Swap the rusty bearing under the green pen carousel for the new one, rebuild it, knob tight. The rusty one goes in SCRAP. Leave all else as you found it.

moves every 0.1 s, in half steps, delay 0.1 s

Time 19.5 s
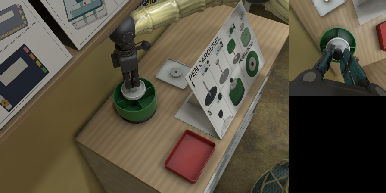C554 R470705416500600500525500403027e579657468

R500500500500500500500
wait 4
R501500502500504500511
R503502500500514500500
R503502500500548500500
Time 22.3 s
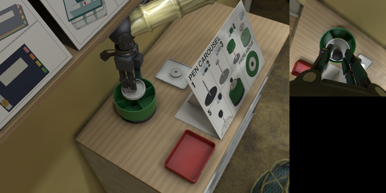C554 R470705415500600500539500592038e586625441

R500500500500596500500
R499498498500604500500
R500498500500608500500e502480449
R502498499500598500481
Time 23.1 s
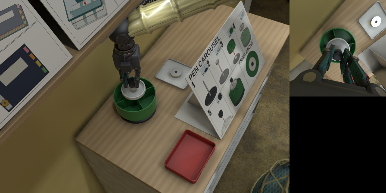C554 R470705416500600500600500496027e587618426

R500500500500390500500
R500500500500386500500
R502500499500390500500e496526555
R502500499500390500500
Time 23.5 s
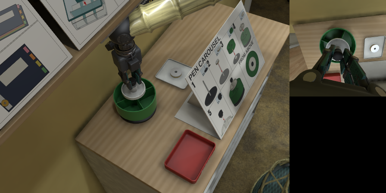C554 R470705416500600501576499565026e586622436

R500500500499390498500
R502502499500390500500e493532548
R502502499500390500500
R500502500499390498500
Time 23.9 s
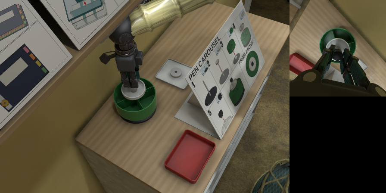C554 R470705416500600501502499600026e585628447

R500502500502390499500e492534538
R500502500500390500500
R501502502500392500500
R500502500500390500500e493534529
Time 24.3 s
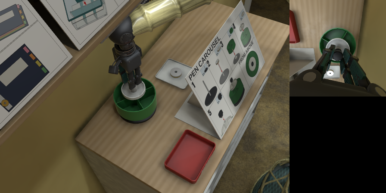C554 R470705416500600501434500576026e584635455

R500502500500392500500
R500502500500396500500e493534526
R500502500500396500500
R500502500500396500500
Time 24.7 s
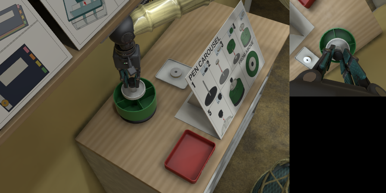C554 R470704416500600501400500493026e582642460

R500502500500396500500e492532519
R500502500499396498500
R501502502500396500500e490530516
R500502500500396500500
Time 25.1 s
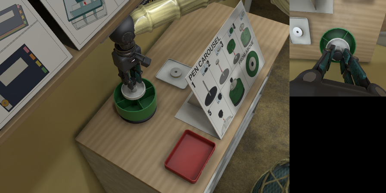C554 R470704416500600500435500424026e581648464

R500502500502396499500e492530512
R500502500502396499500
R500502500500424500500e492532512
R500502500500466500500
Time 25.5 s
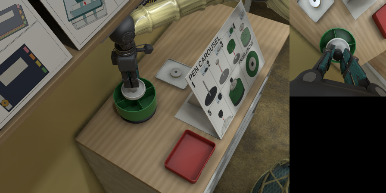C554 R470704416500600500499500400026e579654467

hold
hold
R500502500500502500511
R500504500500512500500
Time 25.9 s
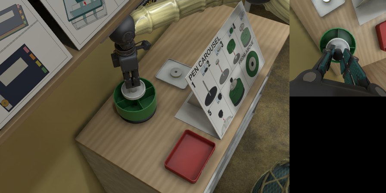C554 R470704416500600500524500403026e579656468

R500504500500550500500e500492497
R502498499500586500500
R502498499500602500500e505476491
R502498499500606500500
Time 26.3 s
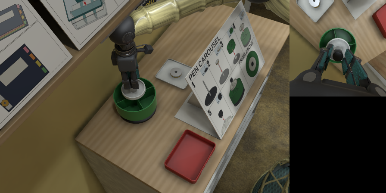C554 R470705416500600500489500401038e579654467

R498500501500604500500e505476488
R500498500500606500500
R502498499500604500500e505476488
R500498497500604500500
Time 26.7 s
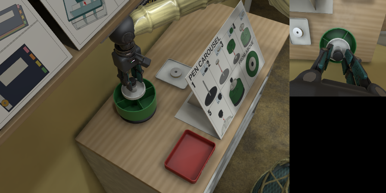C554 R470705416501600500420501440038e581649464

R500500500500604500500e507474484
R500498500500606500500
R500498500500604500500e508472481
R500498500500604500500
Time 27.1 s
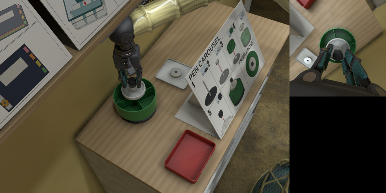C554 R470705416501600500401501515038e582643461

R499500498500606500500e508472478
R500498497500606500500
R502498499500604500500e508472475
R501498502501604502500
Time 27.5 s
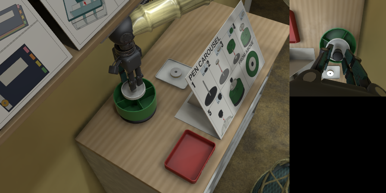C554 R470705415501600500442500582038e583636455

R500500500500604500500
R499498498500606500500e505474468
R500498500500606500500
R501500502500604500500
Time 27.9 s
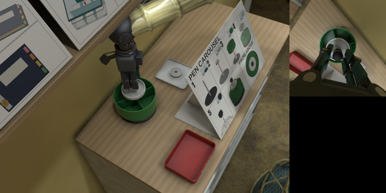C554 R470705416500600500509500600038e585630449

R502498499500604500500e505472459
R500498497500604500500
R500500500500604500500e506476457
R500498500500604500500
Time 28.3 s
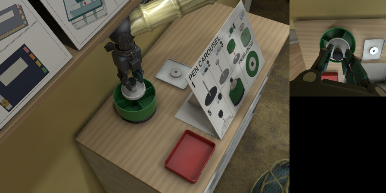C554 R470705416501600500584499555038e586624439

R500498500500604500500e505480452
R500498500501598502481
R500500500500562500500
R502498499500516500500
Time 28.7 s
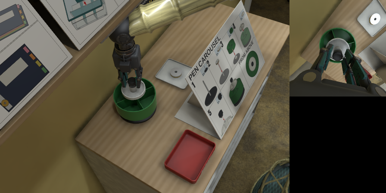C554 R470705416500600500599500488038e587619429

R501500502500460500500e500508526
R501500502500416500500
R501500502500396500500e496520552
R500500500500392500500
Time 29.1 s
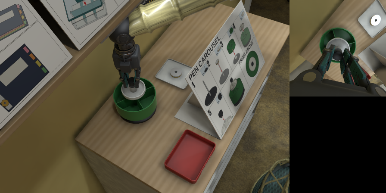C554 R470705415500600500600500501027e587620432

R500500500500394500500e496524552
R500500500500394500500
R500500500500392500500
R500500500500394500500e494532543
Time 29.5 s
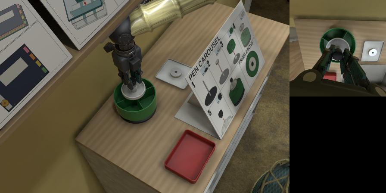C554 R470705416500600501567499574027e586625442

R500500500500394500500
R500500500500394500500
R500502500500394500500e492532535
R500502500500394500500
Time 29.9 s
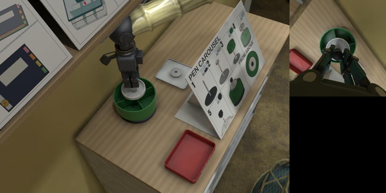C554 R470704416500600501493499600027e585631451

R500502500500394500500e490534532
R500502500500394500500
R500502500500394500500e492532525
R500502500500394500500
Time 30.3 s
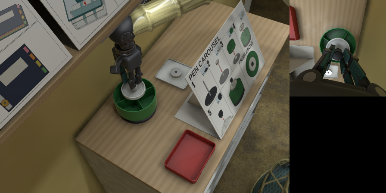C554 R470704416500600500430500571027e583638458

R500502500500394500500e492532522
R502502499500394500500
R502502499500394500500e492530519
R502502499500394500500
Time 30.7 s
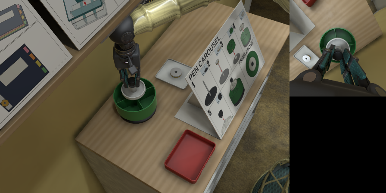C554 R470704416500600500401500488027e582645462

R502502499500394500500e493528516
R502502499500394500500
R502502499500394500500e491530515
R502502499502394499500
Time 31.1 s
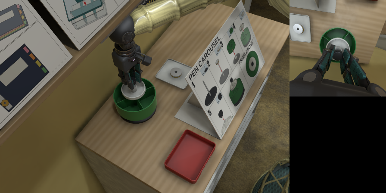C554 R470704416500600500440500420027e580650466

R502502499499398498500e493526511
R503502500500404500500
R503502500502436499500
hold
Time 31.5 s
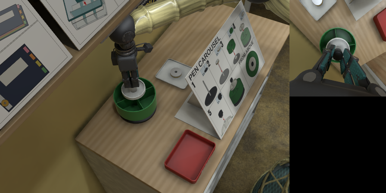C554 R470704416500600500514500401027e579656468

hold
hold
R500500500500500500500
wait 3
R500500500500500500500
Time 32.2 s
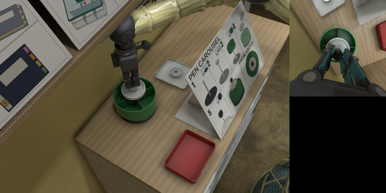C554 R470704416500600500524500403027e579656468

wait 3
R500502500500502500511
R501502502502512499500
R502502499502550499500
R500500497500586500500e505482493
R502498499498602501500
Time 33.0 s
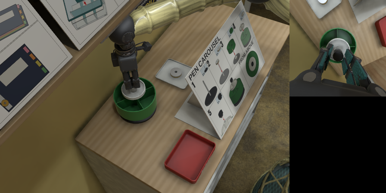C554 R470705416500600501516500401038e579654467

R501500502500604500500e506480492
R500498500500604500500
R499500498500606500500
R499498498500604500500e506474485
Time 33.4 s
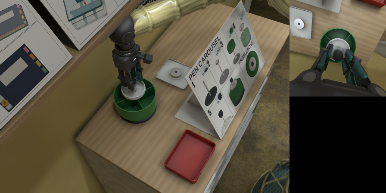C554 R470705416500600500434501424038e580650465

R500498497500604500500
R500500500500606500500e507474484
R500498500500606500500
R501498502500606500500e508472481
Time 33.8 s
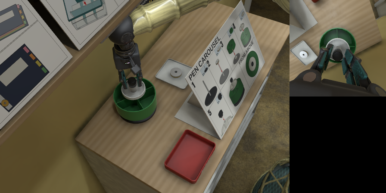C554 R470705415501600500400501495038e582644461

R500498500500604500500
R500500497500604500500e507472476
R499498498501606502500
R500498500500606500500e507470474
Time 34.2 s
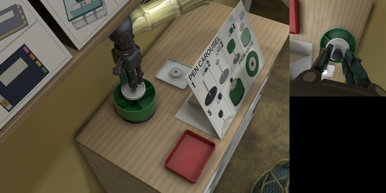C554 R470705415501600500427500568038e583637456

R500498500500604500500
R500500500500604500500e506472469
R502498499500604500500
R500498500500604500500
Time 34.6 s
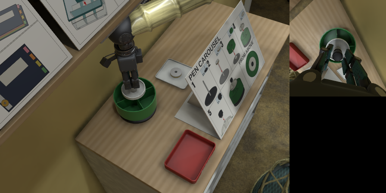C554 R470705416501600500499500600038e584631450

R500500500500604500500e505474462
R499498498500604500500
R500500500500604500500e505478459
R502498499501604502500
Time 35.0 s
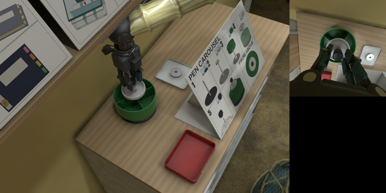C554 R470705416501600500571499571038e585625441

R502500499500604500500e505478452
R500498500500606500500
R500498500500606500500e502482449
R500498500500604500500
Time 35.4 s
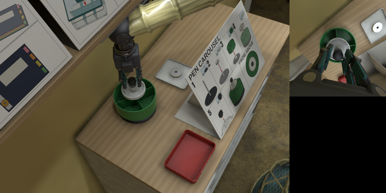C554 R470705416501600500600499498038e586620430

R500498500500604500500e502486449
R499500498500598500500e500494472
R500500500501590502481e501498489
R501500502500566500500e502500496
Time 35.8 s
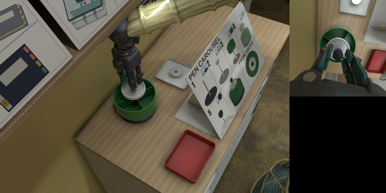C554 R470704416500600500575500434038e586617421

R502498499500530500500
R499498498500484500500
R500498500500440500500e500506534
R500498500500414500500
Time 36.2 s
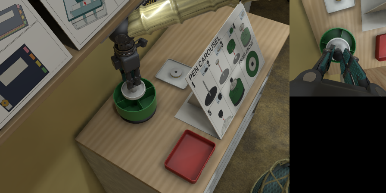C554 R470705416500600500551500414027e587617421

R500498500500406500500e498514551
R500498500500406500500
R500498500500406500500
R499498498500408500500e497520547
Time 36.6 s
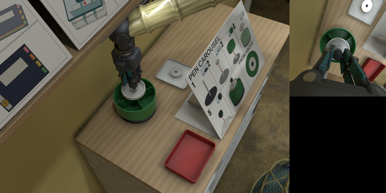C554 R470705415500600501594500465027e586620431

R499498498500408500500
R499498498500406500500
R497496500500408500500e496524542
R497496500499408498500
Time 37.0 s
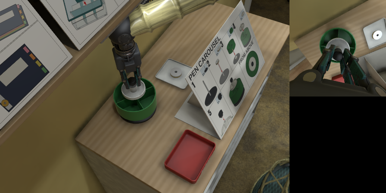C554 R470704415500600501594499534027e586624440

R498494501499408498500
R499496498500432500500e496520527
R500500497500470500500
hold
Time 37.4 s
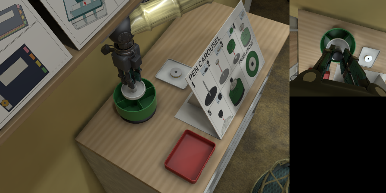C554 R470704415501600501556499583027e585629447

hold
R500496500
R501484504
R502470509
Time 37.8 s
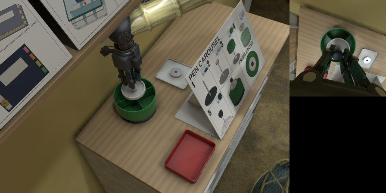C554 R470703415501600501553499585027e585629448

R506468529
R509476552
R513502572
R515528584500502500500e519512554
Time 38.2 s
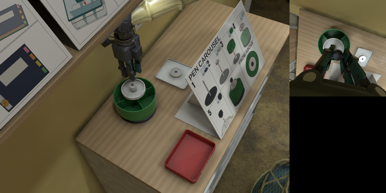C554 R471698422501600501553499585027e587627450

R512552578
R512568571
R511576564
R511576561e506530545
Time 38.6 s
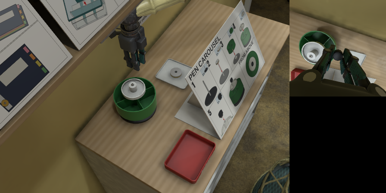C554 R474708439501600500554500584027e591631461

R510582554500502500500e503534542
R509590542e495536532
R503588523e491534520
R501584507e486530511
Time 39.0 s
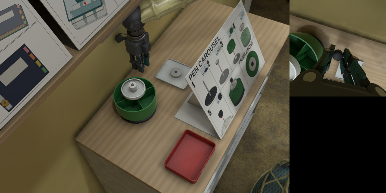C554 R476726451501600500555500584027e591638470

R500566500e488524507
R500544497e493516504
R502524499e497510503
R502512499
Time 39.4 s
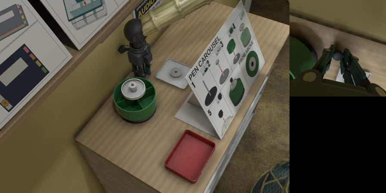C554 R476741452501600500555500584027e588644472

R500506500
hold
hold
R500500500
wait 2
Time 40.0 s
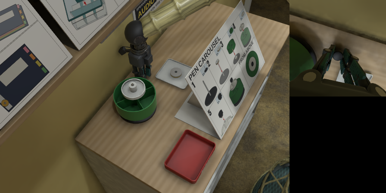C554 R476742452500600500555500584027e588644472

hold
R500502500500500500515
R500504500500498500500
hold
R500496500
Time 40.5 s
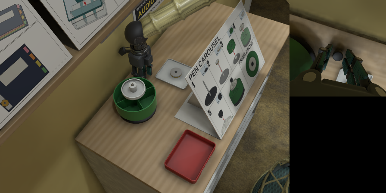C554 R476743452501600500554500584042e588645472

R500480500
R500464500500502500500
R500438500
R500414497500500500503e518468493
